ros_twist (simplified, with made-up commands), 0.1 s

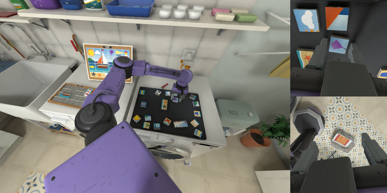R 258 -561 464, 0 0 -100, 0 -100 0, 94. L 545 248 24, 0 0 -100, 52 -85 0, 48. Base. Head 50 52. Camera 98 57 610, 39 47 -79, 77 -64 0

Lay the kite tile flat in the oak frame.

right_twist: {linear: {x: 0.000, y: 0.000, z: 0.000}, angular: {x: 0.00, y: 0.00, z: 0.00}}
right_gripper: {position: 0.094}
left_twist: {linear: {x: 0.000, y: 0.000, z: 0.000}, angular: {x: 0.00, y: 0.00, z: 0.00}}
left_gripper: {position: 0.048}
cmd_vel: {linear: {x: 0.000, y: 0.000}, angular: {z: 0.00}}
head: {pan: 0.00, tilt: 0.00}
